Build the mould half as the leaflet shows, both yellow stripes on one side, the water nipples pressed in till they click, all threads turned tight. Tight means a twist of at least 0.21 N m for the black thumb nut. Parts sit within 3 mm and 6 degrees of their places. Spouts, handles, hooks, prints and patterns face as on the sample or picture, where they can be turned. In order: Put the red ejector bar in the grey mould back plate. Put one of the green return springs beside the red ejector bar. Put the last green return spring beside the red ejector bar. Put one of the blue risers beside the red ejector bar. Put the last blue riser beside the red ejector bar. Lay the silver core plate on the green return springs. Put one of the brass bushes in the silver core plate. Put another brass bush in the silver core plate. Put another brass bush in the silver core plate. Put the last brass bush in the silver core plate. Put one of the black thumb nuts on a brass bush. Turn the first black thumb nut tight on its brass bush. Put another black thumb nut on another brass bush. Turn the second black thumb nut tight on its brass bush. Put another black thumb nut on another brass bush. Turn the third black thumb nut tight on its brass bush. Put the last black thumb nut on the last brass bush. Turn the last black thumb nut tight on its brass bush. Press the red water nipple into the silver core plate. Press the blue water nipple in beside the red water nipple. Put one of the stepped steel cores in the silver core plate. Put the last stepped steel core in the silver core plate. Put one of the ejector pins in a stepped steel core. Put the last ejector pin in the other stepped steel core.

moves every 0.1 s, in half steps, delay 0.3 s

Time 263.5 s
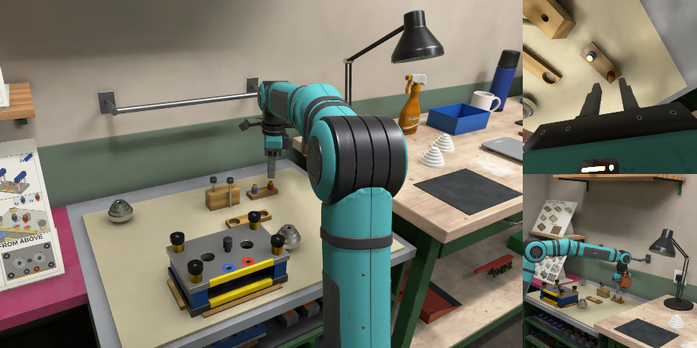C527 R513634510500600500501500600032

hold
hold
hold
R500496496
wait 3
R499504497
R499514497
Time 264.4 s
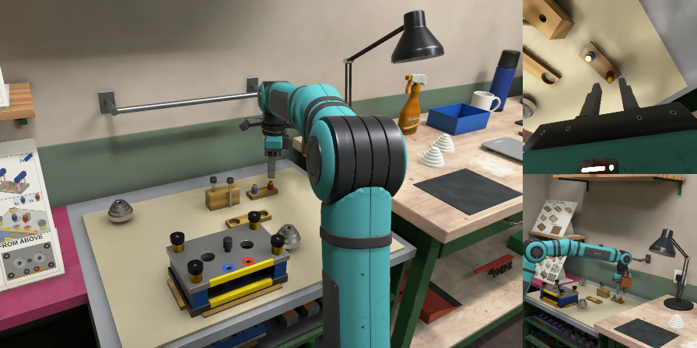C527 R513633510500600500502500600032

R501528498
R501534498
R501530498
R499520497
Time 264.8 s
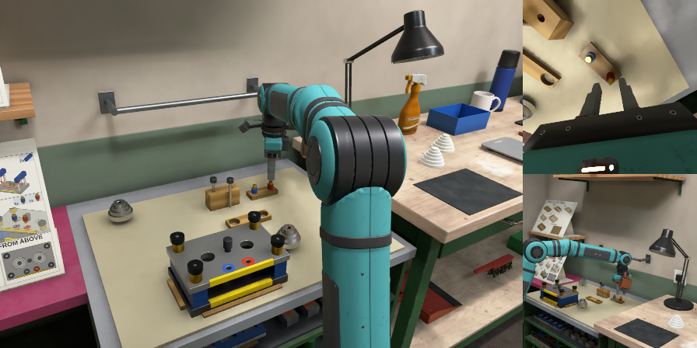C527 R513636510500600500502500600032

R501508498
R501502498
hold
R499498497502500501468
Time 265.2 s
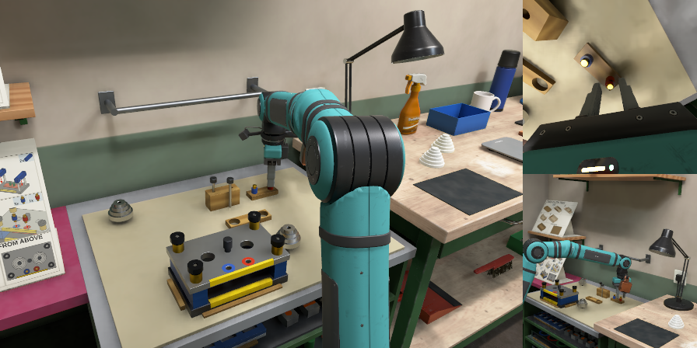C527 R513641510500600500502500600032

hold
hold
hold
hold
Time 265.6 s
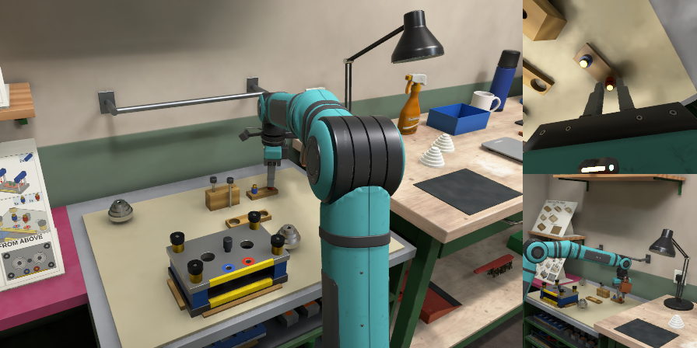C527 R513641510500600500502500600011

hold
R501482498
R501464494
R499442479
R496426461
R491414439
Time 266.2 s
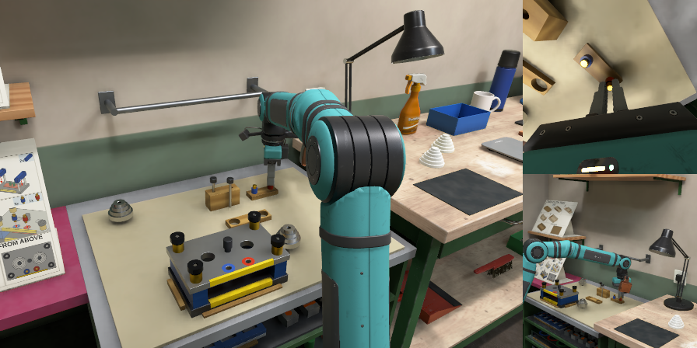C527 R513639510500600500502500600010

R489410420
R487410406
R486414398
R484426391
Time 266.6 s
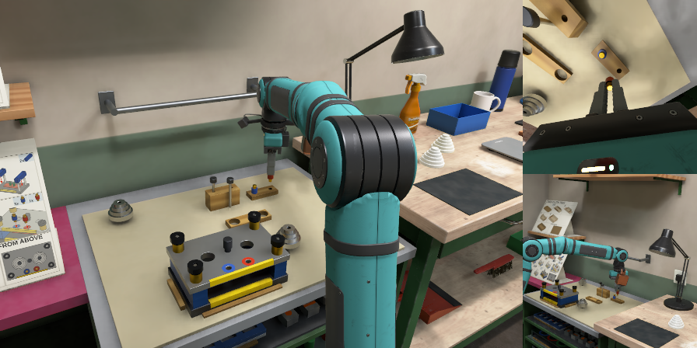C527 R511625501500600501502499600010

R485440385
R484456378
R482470373
R483484371
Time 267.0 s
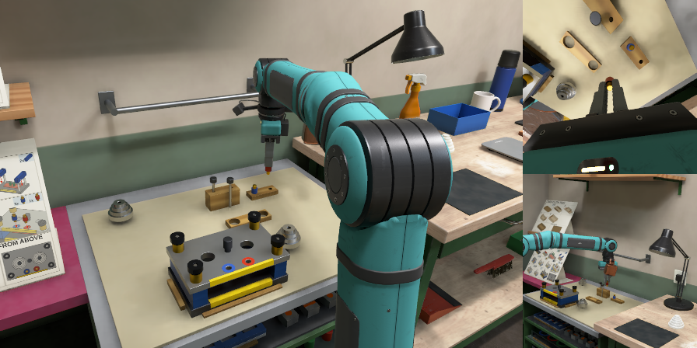C527 R509612482500600501502499600010

R481492370
R482496368
R482496368
R482500368
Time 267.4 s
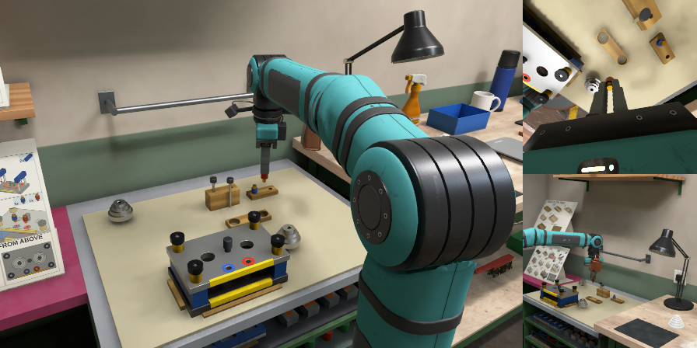C527 R505608459500600501502499600010

R483506371
R482518373
R483530375
R483540384
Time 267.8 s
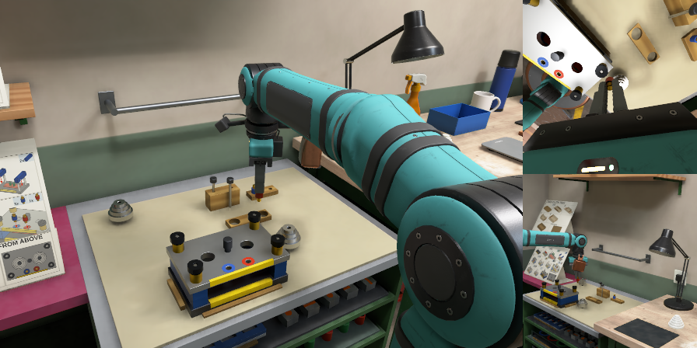C527 R502609436500600501502499600010

R486544397
R490540422
R494532446
R496520470
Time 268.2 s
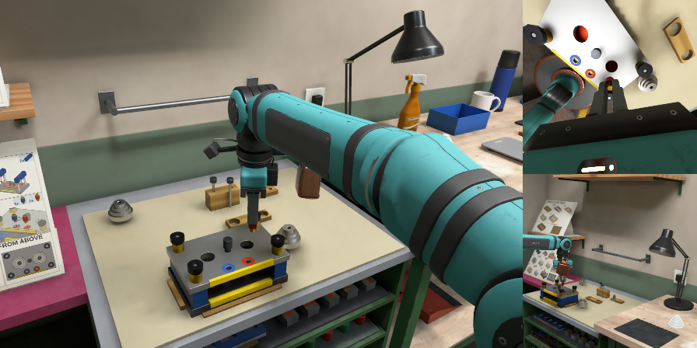C527 R499616415500600501502499600010

R499510482
hold
hold
hold
